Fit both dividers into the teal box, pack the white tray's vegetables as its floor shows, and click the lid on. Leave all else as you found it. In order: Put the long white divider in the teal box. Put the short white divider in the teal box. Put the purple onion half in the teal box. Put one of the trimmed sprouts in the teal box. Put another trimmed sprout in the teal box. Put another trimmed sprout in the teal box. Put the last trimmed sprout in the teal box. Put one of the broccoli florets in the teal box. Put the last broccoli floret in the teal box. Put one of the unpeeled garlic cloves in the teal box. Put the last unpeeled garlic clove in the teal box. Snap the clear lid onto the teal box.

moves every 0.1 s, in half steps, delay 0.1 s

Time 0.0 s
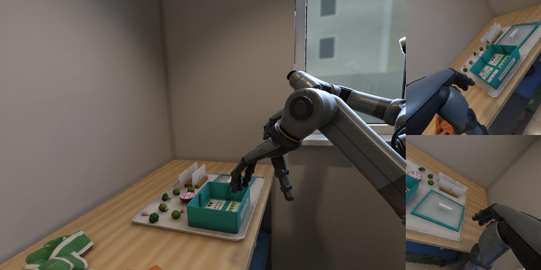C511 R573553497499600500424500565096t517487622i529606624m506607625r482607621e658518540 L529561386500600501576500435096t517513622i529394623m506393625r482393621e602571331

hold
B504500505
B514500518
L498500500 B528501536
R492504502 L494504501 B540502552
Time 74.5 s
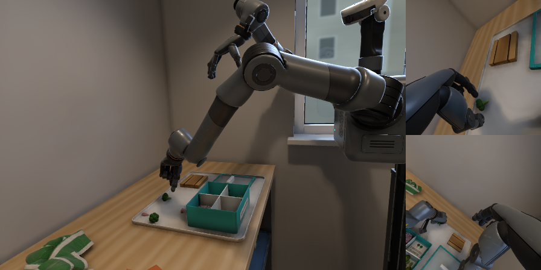C511 R519486477499600499406499535096t517487622i529606623m506607625r482607621e588473537 L458588470481598497540505409020t516479623i526429624m506456575r487460567e533491405

L469524507500494498500e489544517
L485518506e492530510
L495506503500498500500e498510502
Le500502498
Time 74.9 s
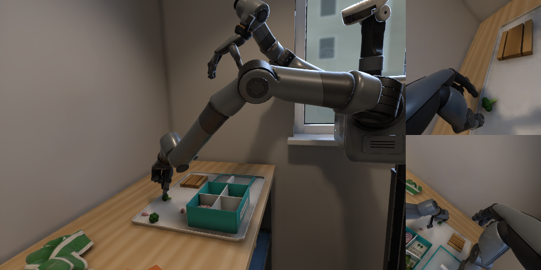C511 R519486477499600499406500535096t517487622i529606623m506607625r482607621e588473537 L453592471483598496543504410020t516479623i526429624m506456575r487460567e531497408

L502498500
hold
L500502500t500503500i500496500
L498516509t500505500i500494500
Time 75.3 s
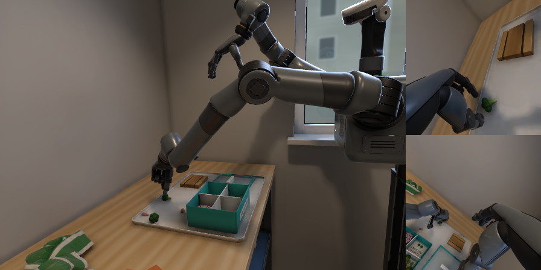C511 R520486477499600499406499535096t517487622i529606623m506607625r482607621e588473537 L453592471483598496544504410020t516479623i526429624m506456575r487460567e531498407

L496532517t500505500
L497538513498502500500e492542512
L497534507e496536501
L500526500500500500500
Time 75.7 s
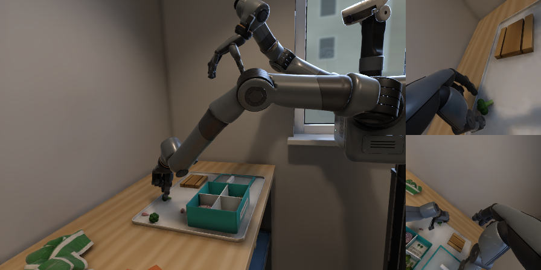C511 R520486477499600499406499535096t517487622i529606623m506607625r482607621e588473537 L453597474483598495543503410027t516484623i526423624m506456575r487460567e531503410

L502518498
L500508500
hold
hold
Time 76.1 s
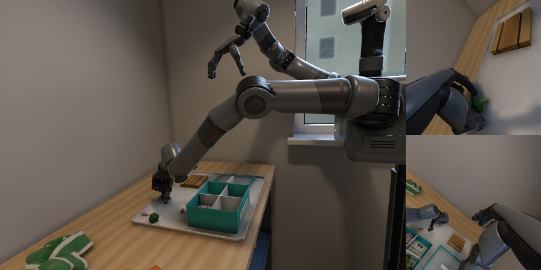C511 R520486477499600499406499535096t517487622i529606623m506607625r482607621e588473537 L452601474483598495543503410028t516484623i526423624m506456575r487460567e530507410

L500502500t501500500
Lt501497500i500501500
Lt501494500i500504500
Lt501495500
Lt501495500i500504500
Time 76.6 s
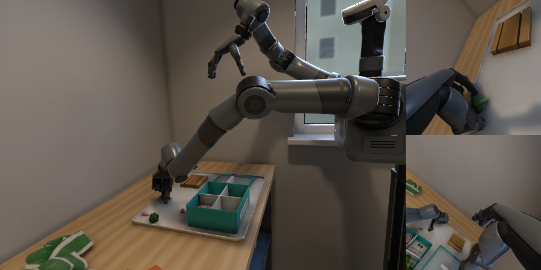C511 R520486477499600499406499535096t517487622i529606623m506607625r482607621e588473537 L452601474483598495543503410027t516484623i526424624m506456575r487460567e530507410

Lt501495500i500503500
Li500503500
Li500503501
Lt501495500i500503501
Lt501495500i500504500
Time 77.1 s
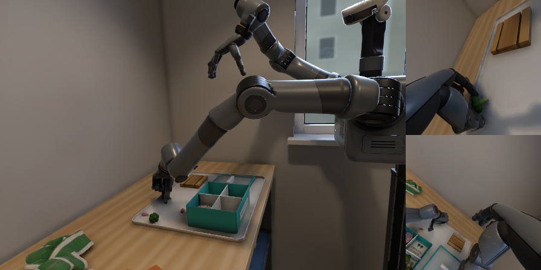C511 R520486477499600499406499535096t517487622i529606623m506607625r482607621e588473537 L452601474483598495543503410022t516481624i526430625m506456575r487460567e530507410

Lt500495500i499506500
Lt500495500i499506500
Lt501496499i500503499
Lt501492499i499506498m500500498r500500498
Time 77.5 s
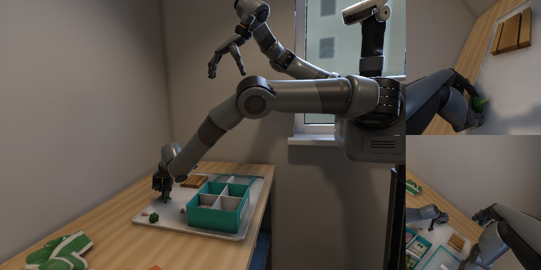C511 R520486477499600499406499535096t517487622i529606623m506607625r482607621e588473537 L452601474483598495543503410018t516479624i525433626m506456575r487460567e530507410

Lt501488497i499510496m500500497r500500497
L500500500
L500488500t502488498m500500497r500500497
L502472500i499510498m500500497r500500497
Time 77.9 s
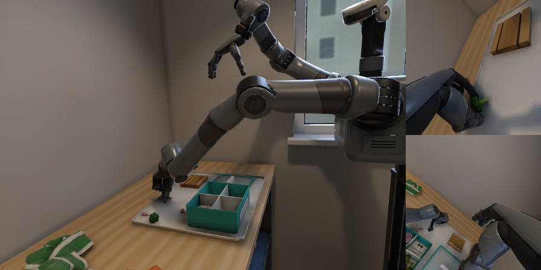C511 R520486477499600499406499535096t517487622i529606623m506607625r482607621e588473537 L453601474483598495543503410015t515477623i525434624m506456572r487460564e530507410

L517452494503504503500t502493499i499507499m500500497
L536440488506508507500t502496499i500504499m500500497r500500497
L561446478509512510500i500505499m500500497r500499498
L580460472509514512500t502494499i500506498m500500497r500499498
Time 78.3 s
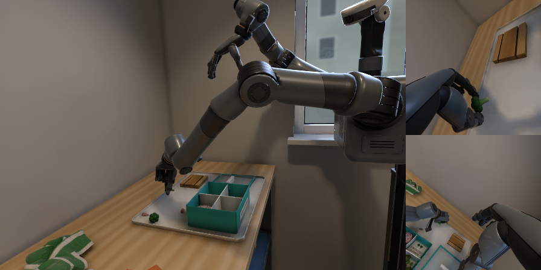C511 R519486477499600499406500535096t517487622i529606623m506607625r482607621e588473537 L458591472479598499540507409016t516477623i525434625m506456568r487460560e531499402

L587468470509516512500t501492499i499507498
L589470469509516512500t501491499i499508498m500499498r500499498
L591472469509516512500t501490498i499509498m500499498
L591474469509514512500t501489498i499510498r500499498
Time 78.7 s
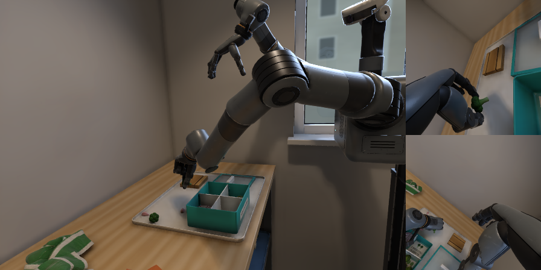C511 R519486476499600499406500535096t517487622i529606623m506607625r482607621e588473537 L476584466470595508528517406016t516477623i525434625m506455565r487458558e536497376

L587476468509514512500t502489498i499510497
L577478470509514510500m500500499
L558490476506510507500
L540504485503506503500
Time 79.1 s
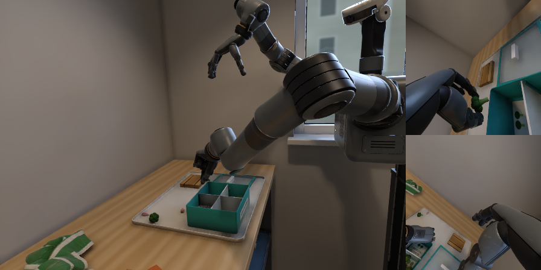C511 R520486476499600499406499535096t517487622i529606623m506607625r482607621e588473537 L494578460463591517517525405009t517473623i525439623m506455564r486458557e546502357

L521510493t500495499i499504499
Lt499505502i501493503m500501508r500502507
Lt499502502i500496503m500501512r500502510
L500500500t499501502m500501510
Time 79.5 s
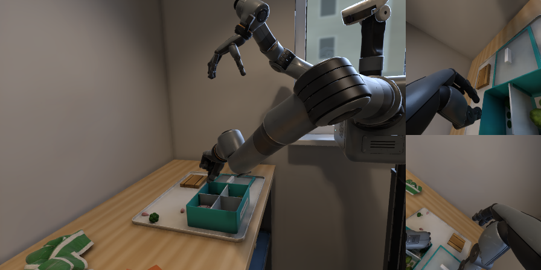C511 R519486477499600499406500535096t517487622i529606623m506607625r482607621e588473537 L498579459462591519515526405003t517468622i525441623m506456567r487459560e550504352

Lt500496501i500503501
Lt500495500i500504500
Lt500494500i500505500
Lt500494500i500506500
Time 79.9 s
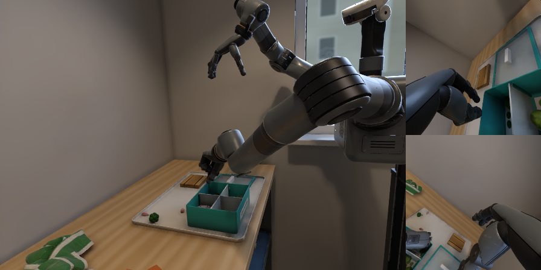C511 R520486477499600499406499535096t517487622i529606623m506607625r482607621e588473537 L498579459463591519515526405000t517465624i524442625m506456575r487460567e550504352

Lt500495500
L498496498500496500500t500505500i501495500
L488486492501486496500t500512500i501488500
L477480489502476491500t500517500i502483500
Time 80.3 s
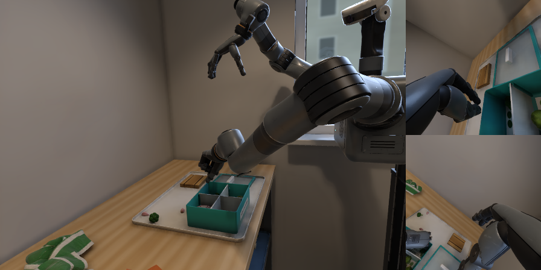C511 R519486477499600499406499535096t517487622i529606623m506607625r482607621e588473537 L496578458463591517520526405000t517466624i524442625m506456575r487460567e550503352

L466488485504468491500t500519500i502481500
L461500482504464491500
L458506479504462489500
L458506479504462489500
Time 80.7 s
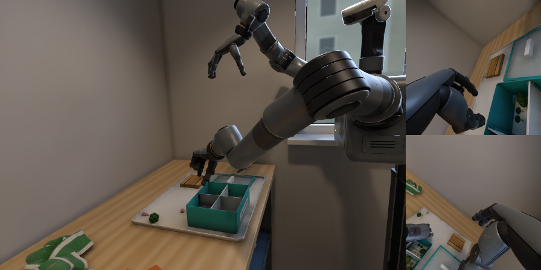C511 R520486477499600499406499535096t517487622i529606623m506607625r482607621e588473537 L490577455466593512542526413026t517483624i526424625m506456575r487460567e550502353

L461506480504464489500
L461506480504464489500
L461504480502464489500
L461504480502464491500e486494520
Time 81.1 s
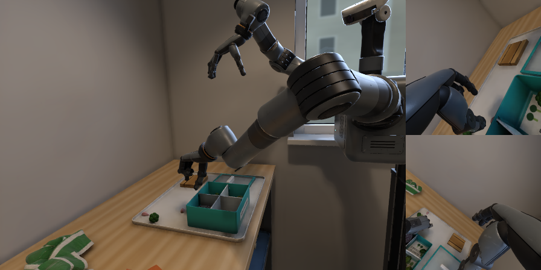C511 R519486477499600499406499535096t517487622i529606623m506607625r482607621e588473537 L481579450472596506566524429028t517485624i526423625m506456575r487460567e548502355

L459506481504464491500
L459506481504464489500
L459506481504464489500
L458506479502464489500
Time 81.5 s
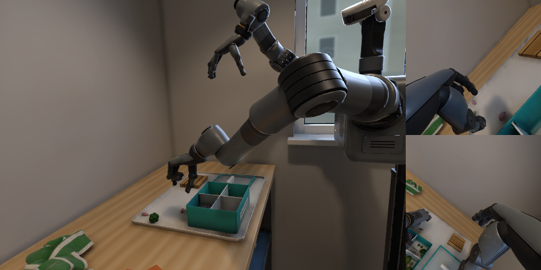C511 R519486477499600499406499535096t517487622i529606623m506607625r482607621e588473537 L472580445479598501584519450028t517485624i526423625m506456575r487460567e545501359

L460506478502464489500
L458504479504464489500
L458506479504464491500
L461508480502464491500e482498531
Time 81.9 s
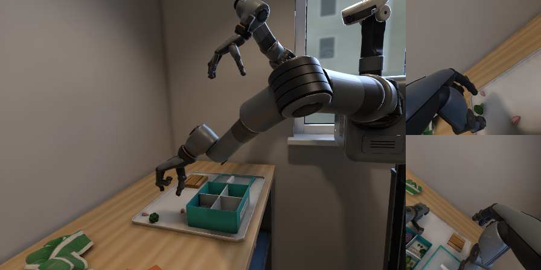C511 R519486477499600499406499535096t517487622i529606623m506607625r482607621e588473537 L463581440487599499596512475028t517485624i526423625m506456575r487460567e541502364

L461512480502464489500
L461514482502462489500
L467526483504462489500
L474532485502466491500
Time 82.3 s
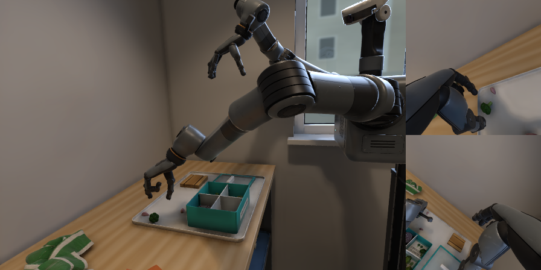C511 R519486477499600499406499535096t517487622i529606623m506607625r482607621e588473537 L455584436495600499600505503028t517485624i526423625m506456575r487460567e537503371

L483538489501476494500
L491536496501486496500
L497522497
L500504500500498500500
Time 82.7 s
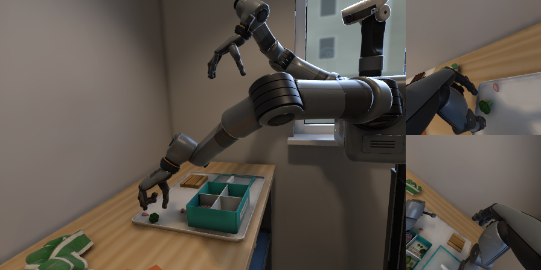C511 R519486477499600499406499535096t517487622i529606623m506607625r482607621e588473537 L452592434501600500598499519028t517485624i526423625m506456575r487460567e534507376

hold
hold
L490516500
L483532498500500502500
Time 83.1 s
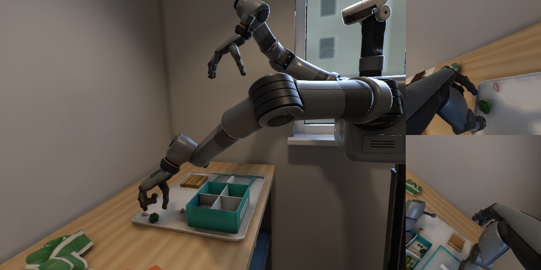C511 R520486477499600499406499535096t517487622i529606623m506607625r482607621e588473537 L452592435500600500598500520028t517485624i526423625m506456575r487460567e534508377

L487538499e495518513
L496532501e495512513
L500524500
L502516500
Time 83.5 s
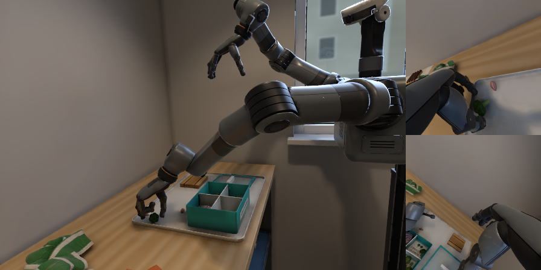C511 R519486477499600499406500535096t517487622i529606623m506607625r482607621e588473537 L450600434500600500598500520028t517485624i526423625m506456575r487460567e533512380

hold
L500502500
hold
L500500500
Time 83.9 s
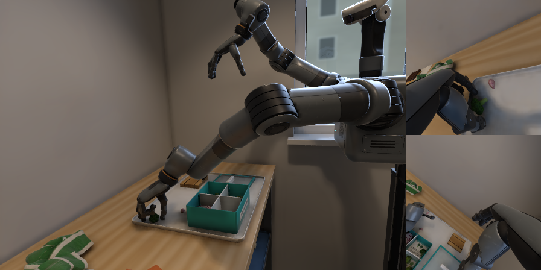C511 R519486477499600499406499535096t517487622i529606623m506607625r482607621e588473537 L450602434500600500598500519028t517485624i526423625m506456575r487460567e533513380

Lt500496500i500503500
Lt500493500i500505500
Li500505500
Lt500495500i500506500
Lt500495500i500506500
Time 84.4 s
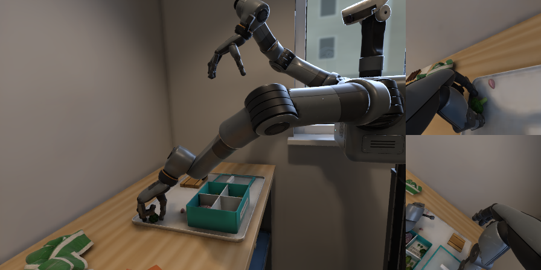C511 R519486477499600499406499535096t517487622i529606623m506607625r482607621e588473537 L450601434500600500598500519020t517479624i526427625m506456575r487460567e533513380

Li500506500
Lt500495500i500506500
Lt500497499i500503499
Lt501493498i500507498m500500498r500500498
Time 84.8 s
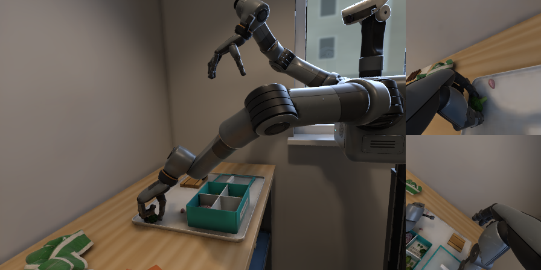C511 R519486477499600499406499535096t517487622i529606623m506607625r482607621e588473537 L450601434499600500598500519015t517476624i525432626m506456575r487460567e533513380

Lt501490497i499510497m500500497r500500497
L500496500t501490497
L500484500t501490498i499511497m500500497r500500497
L504466501500498500500m500500497r500500497
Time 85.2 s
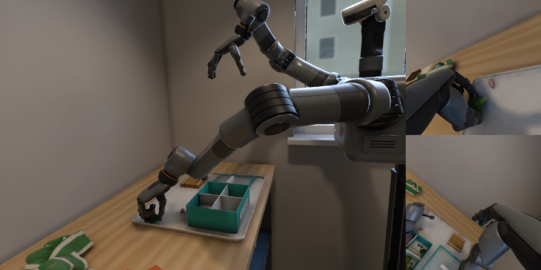C511 R519486477499600499406499535096t517487622i529606623m506607625r482607621e588473537 L450601434500600500598500519013t516474623i525433625m506456572r487459564e533513380

L520450508498492498500m500500497
L539442518495484495500t502490498m500500497r500500497
L560448527494476493500
L579460533494472491500m500500497r500500497e501466512
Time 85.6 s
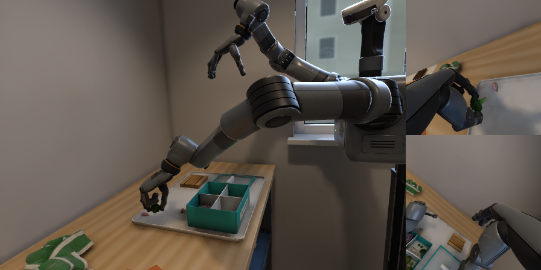C511 R519486476499600499406500535096t517487622i529606623m506607625r482607621e588473537 L455590436501600498596499528013t516474623i525433625m506456568r487459560e533506379

L589468537494470491500e498470519
L589472537494470491500t503490498m500500497r500499498e496478526
L589472537494470491500e496482526
L590472537494470491500e496484528
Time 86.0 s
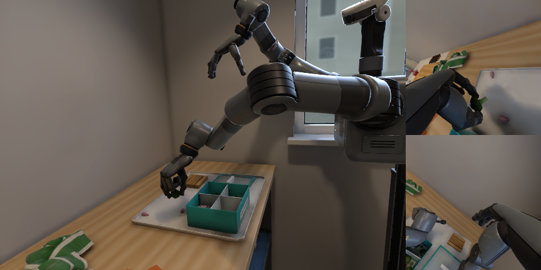C511 R519486477499600499406500535096t517487622i529606623m506607625r482607621e588473537 L474584444508600496587495548013t516474623i525433625m506456565r487459558e533501383

L589472537494472491500m500499499r500499499e495484534
L589474537494472491500e496484536
L584476536494472491500
L579484531494474491500
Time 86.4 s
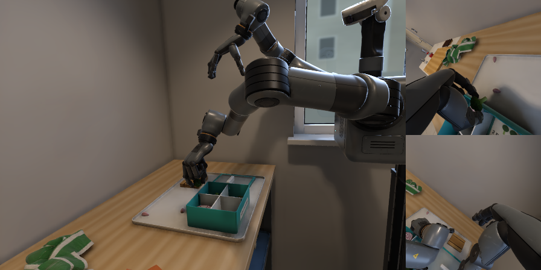C511 R519486477499600499406500535096t517487622i529606623m506607625r482607621e588473537 L490578451513599495577493564013t517474623i525433625m506455564r487458557e532498388

L554504522496482493500
L532520513497488497500
L513518505
L502508502500498498500
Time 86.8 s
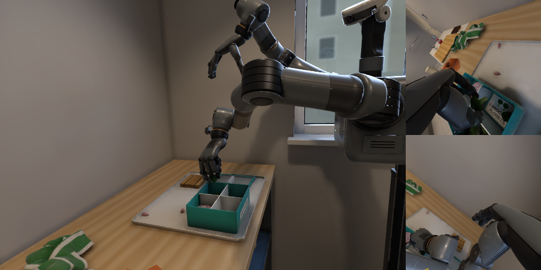C511 R520486477499600499406499535096t517487622i529606623m506607625r482607621e588473537 L502578456518598495566492575013t517474623i525433625m506455564r486458557e531499394

hold
hold
L500516502
L500536502
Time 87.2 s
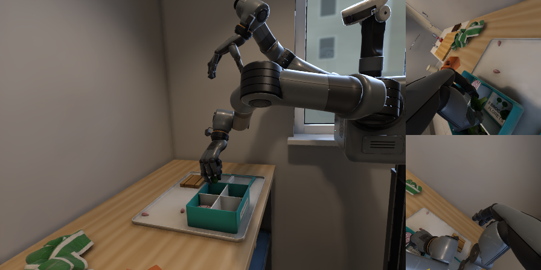C511 R519486477499600499406499535096t517487622i529606623m506607625r482607621e588473537 L503579457519598495565492575013t517474623i525433625m506455564r486458557e531499394

L500550502
L500552502502500500500
L500552500
L500546500e497518513
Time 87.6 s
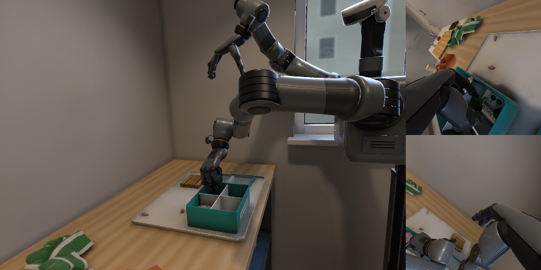C511 R519486477499600499406499535096t517487622i529606623m506607625r482607621e588473537 L503589457519598495565491575013t517474623i525433625m506455564r486458557e530504396

L500536500
L500522500
L502512500
hold
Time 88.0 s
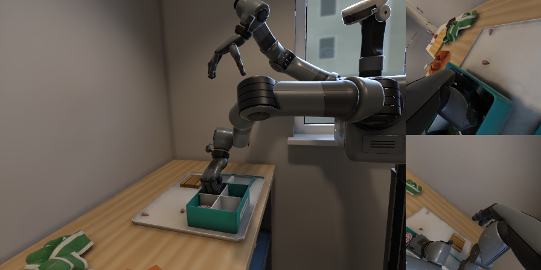C511 R519486477499600499406499535096t517487622i529606623m506607625r482607621e588473537 L503597457519598495565491575013t517474623i525433625m506455564r486458557e530508398

L500500500
hold
Lt501493499i499508498
L500498500t501497500i500503500
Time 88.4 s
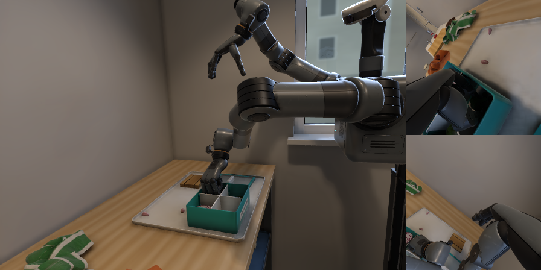C511 R519486477499600499406499535096t517487622i529606623m506607625r482607621e588473537 L503597457519598495565491575013t517474623i525433625m506455564r486458557e530508398

L500496500t500501500i500499500
Lt500501500i500499500
L500492500t500502500i500498500
L502474500t500502500i500498500
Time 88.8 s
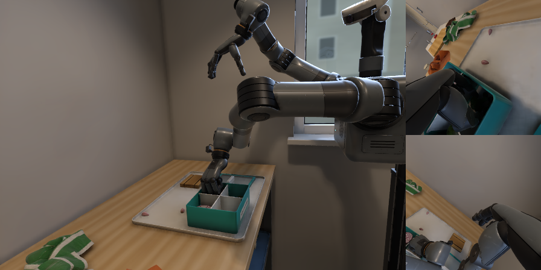C511 R519486477499600499406499535096t517487622i529606623m506607625r482607621e588473537 L503597457519598495565491575016t516476624i525432625m506455564r486458557e530508398

L502454500500502500500t500503500i500497500
L500436500501506504500
L498428498502510508500m500501505r500501504
L487436495506518515500i500499500m500502507r500501505
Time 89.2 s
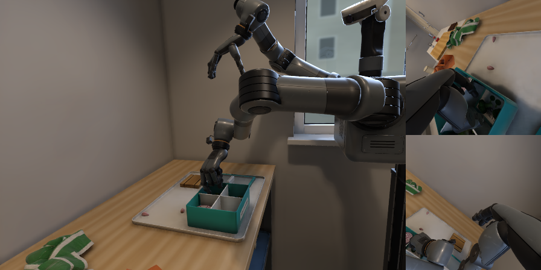C511 R519486477499600499406500535096t517487622i529606623m506607625r482607621e588473537 L503586457517599495568492573020t516479624i526429625m506455564r487458557e530503395

L475454491508526519500m500502508r500501505e512468462
L465476490508526519500m500500506r500501506
L463494490506522517500m500499504r500501505
L476502493
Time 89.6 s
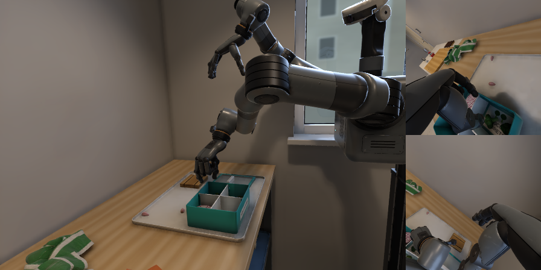C511 R520486477499600499406499535096t517487622i529606623m506607625r482607621e588473537 L496578455503600499580498560020t516479624i526428625m506457573r487459564e533497388

L493502497501504504500m500499502r500500502
hold
hold
hold
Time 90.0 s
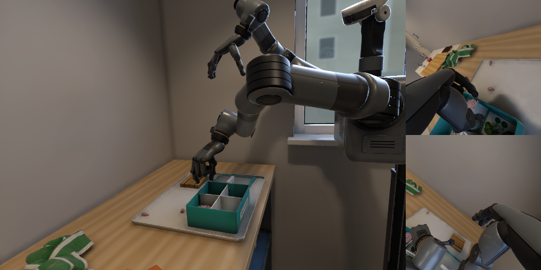C511 R519486477499600499406499535096t517487622i529606623m506607625r482607621e588473537 L494578455500600499582500557021t516479624i526428625m506456575r487460567e533497385

L500500500t500504501i500495501
Lt500514502i501484502
Lt500525500i502476500
Lt501527498i503473498
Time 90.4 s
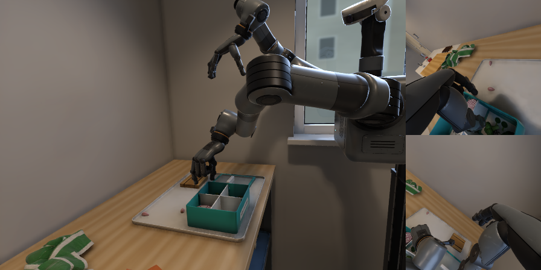C511 R519486477499600499406499535096t517487622i529606623m506607625r482607621e588473537 L494578455500600499582500557034t516488625i527418627m506456575r487460567e533497385

Lt501521497i502481497
hold
hold
hold
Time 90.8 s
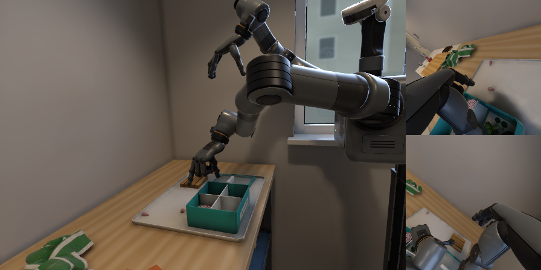C511 R519486477499600499406499535096t517487622i529606623m506607625r482607621e588473537 L494578455500600499582500557069t517512622i529396624m506456575r487460567e533497385

hold
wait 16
L483486496500504500500t500492502i500502501
L460476489500506500500t499486502i499508501
L434484480502510500500t500484499i499511501
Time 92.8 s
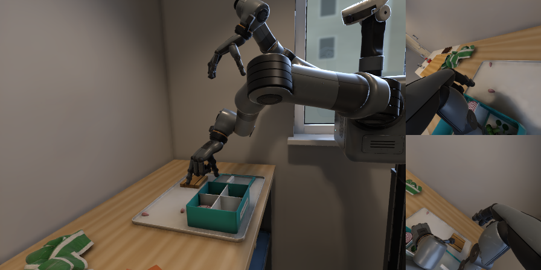C511 R520486477499600499406499535096t517487622i529606623m506607625r482607621e588473537 L492576454500600499583500555066t517509623i529397625m506456575r487460567e533497385

L417508478502514500500t500487495i499512499
L421544479500516500500t500489489i499510494e497518497
L443574484500516500500t500488486i499510489
L465586492500512502500t500489489i499511485
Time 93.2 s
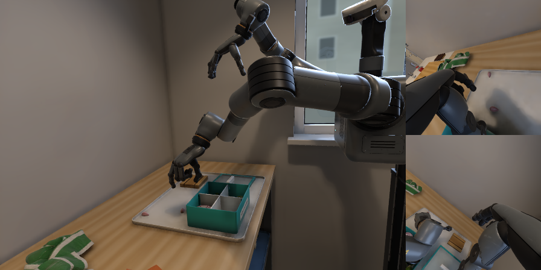C511 R519486476499600499406499535096t517487622i529606623m506607625r482607621e588473537 L476581449501600500588500547039t517491616i527414622m506456575r487460567e534499383

L485588495502510502500t500490494i499510489
L496572499t500492498i499510494
L500552500i499508498
L502528500
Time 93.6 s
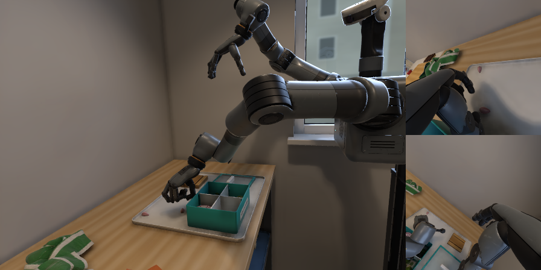C511 R519486477499600499406499535096t517487622i529606623m506607625r482607621e588473537 L472597448500600500591500541021t517479608i526427609m506456575r487460567e532508384

Lt500501499i500501499
Lt500499499i500502499m500500498r500500498
Li500501501m500501500r500501500
L500502502t500501500i500502500r500500499
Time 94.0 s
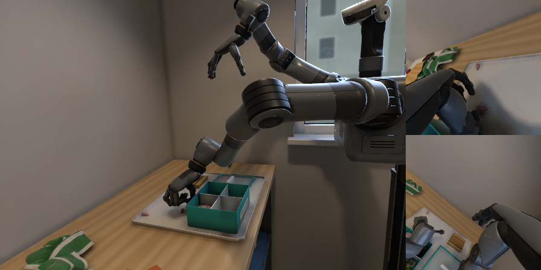C511 R519486477499600499406499535096t517487622i529606623m506607625r482607621e588473537 L473600448500600500591500542017t517477607i526431608m506456574r487460566e532510385

L500516502t500501500i500500501m500500501r500500501e498502509
L503530503498500500500t500500501
L502532502
L500526500t500499500
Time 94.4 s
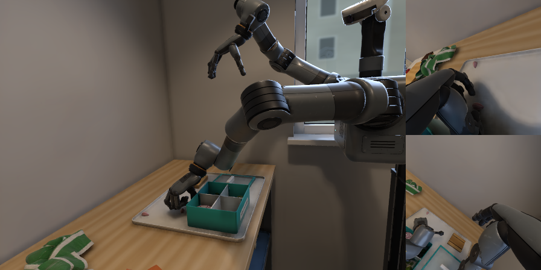C511 R519486477499600499406499535096t517487622i529606623m506607625r482607621e588473537 L473604449500600500591500541017t517477608i526431609m506456575r487460566e531511386

L500518500
L500512500
hold
hold
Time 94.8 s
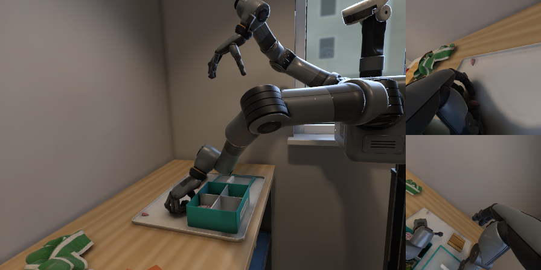C511 R520486477499600499406499535096t517487622i529606623m506607625r482607621e588473537 L473606449499600500591501542017t517477607i526431609m506456575r487460567e531513387

L500508500
Lt500500501
Lt500498501i500502501
Lt500495500i500504500
Li499505500
hold
Li499505500
